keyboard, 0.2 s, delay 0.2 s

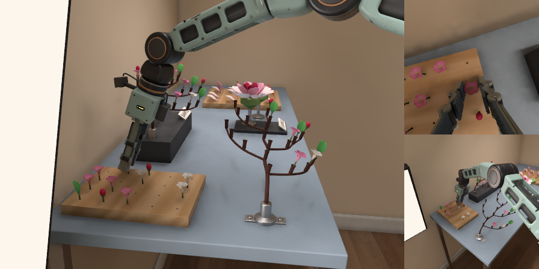R -173 342 838, -34 94 7, 17 -1 98, 28. Base. Camera 401, 0 31 95, 100 -1 0

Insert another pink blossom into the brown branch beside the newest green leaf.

> r16 x5
